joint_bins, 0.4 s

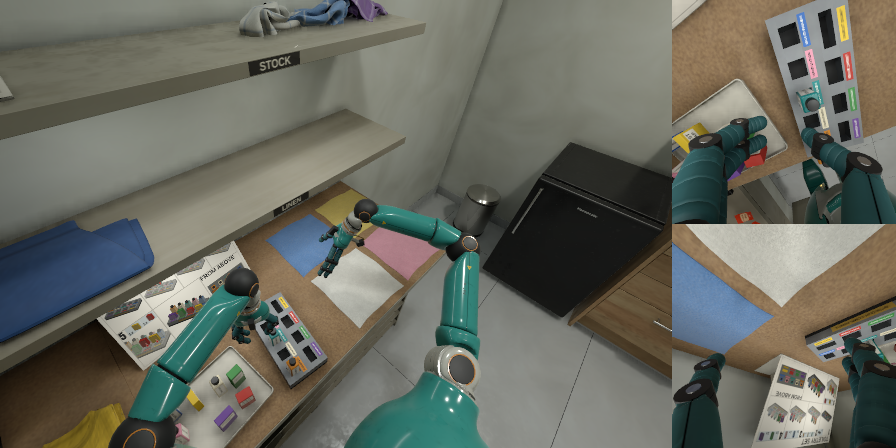R joints 141 91 -92 95 -61 67 71, 600 -253 158, 33 41 -85, -79 62 0, 126, tips 0 -75 146, 12 74 147, -12 74 147. L joints 145 54 -84 90 -65 96 -48, 514 60 149, 0 -1 -100, -44 -90 1, 37, tips 0 28 146, 12 -27 147, -12 -26 146. Torso joints 294. Base. Camera 115 185 949, 50 -51 -70, -68 -74 5

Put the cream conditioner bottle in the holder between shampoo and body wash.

128 128 128 128 128 128 128 255 128 128 128 128 128 128 128 128 128 119 147 137 141 124 134 69 76 128 128 128 128 128 128 128 128 128 128 128 128 128
